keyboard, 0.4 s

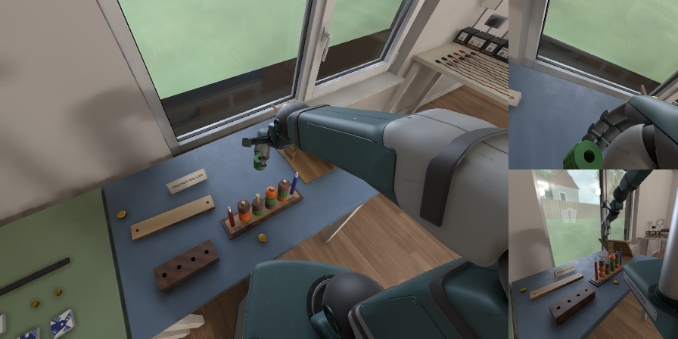R 19 488 387, -16 98 -15, -9 14 99, 31, tips 15 23 124, 24 70 125, 6 69 125. Base. Camera 1530, 0 81 58, 100 0 0

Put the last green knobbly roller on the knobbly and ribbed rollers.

> x15 thumb -1 0 0 B -54 0 0.1
